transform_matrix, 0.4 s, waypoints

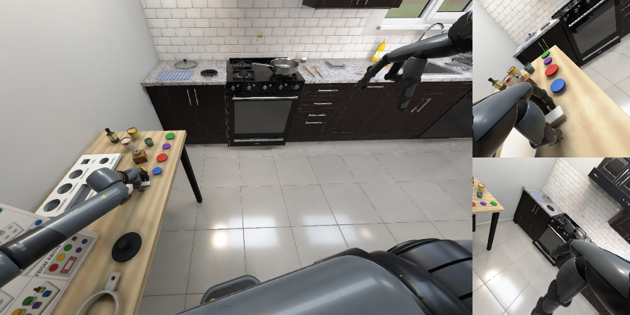R 402 -477 458, 0 0 -100, 100 0 0, 96, tips 17 -13 122, 29 106 123, 6 107 125, -13 41 67. L 627 290 17, 1 -3 -100, -99 11 -1, 39, tips 17 -19 124, 26 -74 124, 6 -74 125, -13 -40 66. Base. Camera 126 -21 647, 65 -18 -74, -27 -96 0
right matrix: 0.000 1.000 0.000 0.402 1.000 0.000 0.001 -0.477 0.001 0.000 -1.000 0.458; gripper: 0.096; thumb: 0.017 -0.013 0.122; index: 0.029 0.106 0.123; middle: 0.006 0.107 0.125; ring: -0.013 0.041 0.067
left matrix: -0.106 -0.994 0.008 0.627 -0.994 0.105 -0.026 0.290 0.025 -0.011 -1.000 0.017; gripper: 0.039; thumb: 0.017 -0.019 0.124; index: 0.026 -0.074 0.124; middle: 0.006 -0.074 0.125; ring: -0.013 -0.040 0.066
base: 0.000 0.000 0.000

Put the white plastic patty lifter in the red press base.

right matrix: 0.000 1.000 0.000 0.403 1.000 0.000 0.000 -0.477 0.000 0.000 -1.000 0.457
left matrix: -0.106 -0.994 0.009 0.627 -0.994 0.106 -0.026 0.291 0.025 -0.011 -1.000 0.019; gripper: 0.023; thumb: 0.017 -0.028 0.124; index: 0.026 -0.067 0.124; middle: 0.006 -0.065 0.125; ring: -0.013 -0.041 0.066
base: 0.000 0.000 0.001
